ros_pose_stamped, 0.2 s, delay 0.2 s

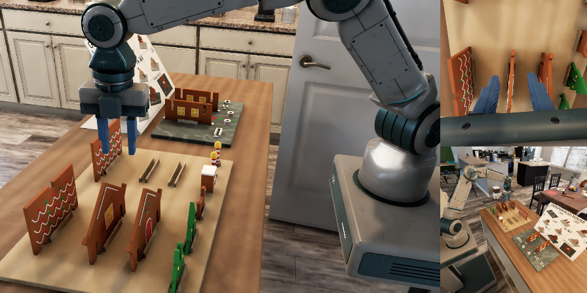R 625 186 171, 0 0 -100, -99 -16 0, 37. Base. Camera 363 773 513, 11 -88 -47, -99 -15 6
pose: {position: {x: 0.6255, y: 0.1859, z: 0.1705}, orientation: {x: 0.762, y: -0.647, z: 0.001, w: 0.001}}
gripper: {position: 0.0374}
base: {forward: 0.0000, left: 0.0000, turn_left: 0.000}

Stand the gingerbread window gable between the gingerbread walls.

pose: {position: {x: 0.6284, y: 0.2534, z: 0.1630}, orientation: {x: 0.706, y: -0.708, z: 0.002, w: 0.000}}
